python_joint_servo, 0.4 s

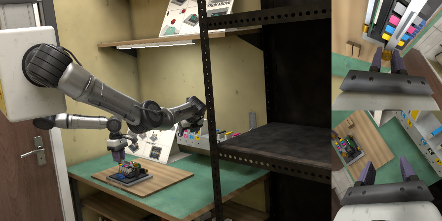R joints 50 -7 -33 42 58 -63 119, 660 87 246, 15 69 -71, 98 -21 0, 62. L joints 12 45 -34 93 44 -80 -36, 417 370 106, 0 0 -100, -88 -47 0, 24. Torso joints 604. Base. Camera -185 -1355 678, 45 87 -20, 87 -47 -10
right.servo_j([0.872, -0.128, -0.574, 0.726, 1.012, -1.093, 2.081])
right.gripper.move(0.062)
left.servo_j([0.209, 0.786, -0.586, 1.625, 0.776, -1.401, -0.634])
left.gripper.move(0.024)
torso.move(0.604)
base.move(0.000, 0.000, 0.000)

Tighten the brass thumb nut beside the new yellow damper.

left.gripper.move(0.034)
